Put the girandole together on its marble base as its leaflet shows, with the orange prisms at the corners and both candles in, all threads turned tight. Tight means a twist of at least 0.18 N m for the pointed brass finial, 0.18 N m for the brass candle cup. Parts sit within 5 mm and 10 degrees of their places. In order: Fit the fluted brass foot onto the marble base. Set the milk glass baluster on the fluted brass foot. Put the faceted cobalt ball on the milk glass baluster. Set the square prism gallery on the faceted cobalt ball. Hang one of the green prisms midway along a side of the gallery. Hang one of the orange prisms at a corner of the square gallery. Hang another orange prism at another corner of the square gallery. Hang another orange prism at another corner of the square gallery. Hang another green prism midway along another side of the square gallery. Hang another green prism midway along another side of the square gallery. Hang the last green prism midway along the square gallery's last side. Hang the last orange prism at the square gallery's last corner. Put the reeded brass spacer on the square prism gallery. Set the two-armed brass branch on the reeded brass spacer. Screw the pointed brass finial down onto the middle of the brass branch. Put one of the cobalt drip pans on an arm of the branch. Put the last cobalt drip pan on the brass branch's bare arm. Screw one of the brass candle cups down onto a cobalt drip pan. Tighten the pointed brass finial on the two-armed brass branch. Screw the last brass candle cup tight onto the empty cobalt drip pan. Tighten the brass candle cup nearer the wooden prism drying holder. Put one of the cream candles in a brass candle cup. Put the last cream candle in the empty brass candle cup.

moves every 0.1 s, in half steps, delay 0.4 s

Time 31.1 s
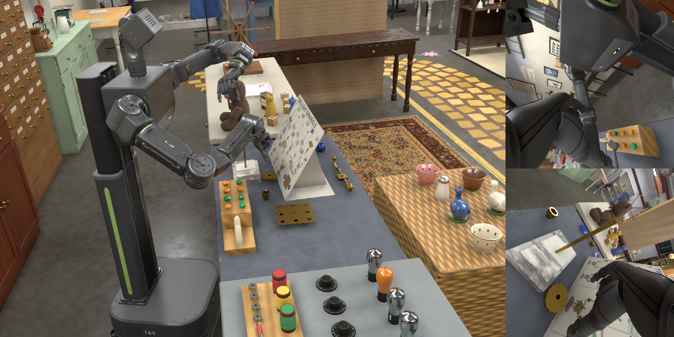C528 R498714681533594502493500600051t513496604i513583605m505536562r492533556l482533550e443685597 L467656686512587452577522560051t513504604i512417605m506463562r492466555l482468550e451635785

hold
R499506498
hold
hold
hold
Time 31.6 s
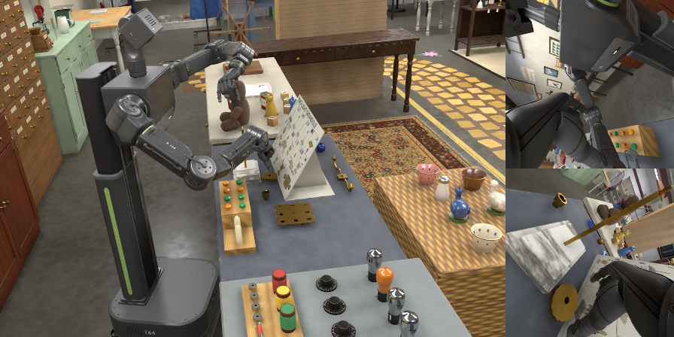C528 R500726684534594503490500600051t513496604i513583605m505536562r492533556l482533550e442689603 L467656686512587452577522560051t513504604i512417605m506463562r492466555l482468550e451635785

hold
hold
R497498495 L497500495
L495500494
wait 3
R498514501
